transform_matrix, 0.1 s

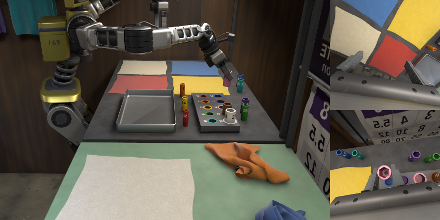R 585 -367 117, 57 -9 -82, -16 -99 0, 31. L 404 7 243, 0 0 -100, 0 -100 0, 110. Base. Camera 15 -1429 507, 25 87 -42, 96 -27 1
right matrix: 0.806 -0.160 0.570 0.585 -0.131 -0.987 -0.092 -0.367 0.578 -0.001 -0.816 0.117; gripper: 0.031
left matrix: 1.000 0.001 -0.001 0.404 0.001 -1.000 -0.001 0.007 -0.001 0.001 -1.000 0.243; gripper: 0.110
base: 0.000 0.000 0.000

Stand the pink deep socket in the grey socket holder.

right matrix: 0.800 -0.200 0.565 0.563 -0.161 -0.980 -0.118 -0.405 0.578 0.003 -0.816 0.118; gripper: 0.000
left matrix: 1.000 0.001 0.000 0.403 0.001 -1.000 -0.001 0.007 0.000 0.001 -1.000 0.243
